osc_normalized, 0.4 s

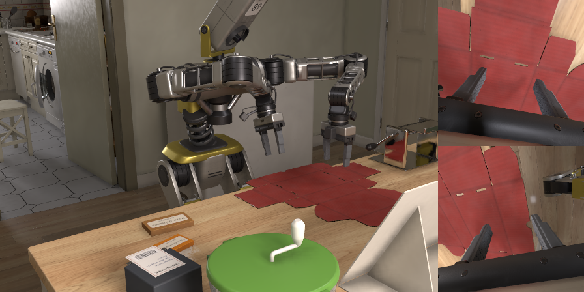R 224 96 857, 34 -1 -94, -94 0 -34, 66. L 372 236 838, 0 -2 -100, 100 -1 0, 79. Base. Camera 1569 -971 1397, -81 51 -29, 54 84 -3

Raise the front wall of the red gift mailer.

[-0.017, 0.109, -0.106, -0.005, -0.039, -0.002, -0.03, -0.022, -0.079, -0.302, 0.016, -0.001, -0.001, -0.44, 0.000, 0.000, 0.000]
